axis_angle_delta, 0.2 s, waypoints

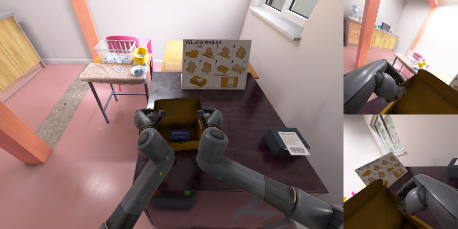R 587 -125 1014, 76 43 -49, 50 -87 1, 0, tips 18 40 123, 24 58 126, 6 57 121, -14 43 56. L 583 78 1016, 79 -37 -49, -44 -90 -2, 0, tips 18 -38 123, 24 -55 124, 6 -53 124, -14 -43 56. Base. Head 0 46. Camera 129 1 1477, 70 0 -72, 0 -100 0

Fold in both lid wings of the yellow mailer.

right position: -1.3 1.0 -1.2; rotation: 0.00 -1.00 0.00 0.5; gripper: 0.0; thumb: 0.1 1.4 -0.5; index: -0.1 -1.5 -0.5; middle: 0.0 0.0 0.0; ring: 0.0 0.0 0.0
left position: -1.3 -1.0 -1.4; rotation: 0.71 0.01 0.71 0.7; thumb: 0.2 -1.4 -0.5; index: -0.1 0.9 -0.3; middle: 0.0 0.6 -0.2; ring: 0.0 0.0 0.0
base: 0.0 0.0 0.0
